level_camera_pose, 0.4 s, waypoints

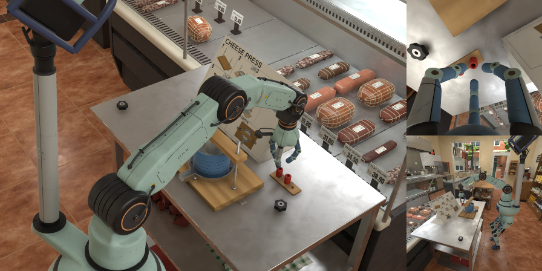R 319 1307 1426, 0 100 -1, 41 1 91, 34, tips 0 -25 146, 21 13 146, -22 12 146. Base. Camera 1388, 3 65 76, 100 -4 0
R580827606500600499541501591034t500500500i500500500m500500500 B500500500

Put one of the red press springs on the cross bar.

R580837606500600499541501591034
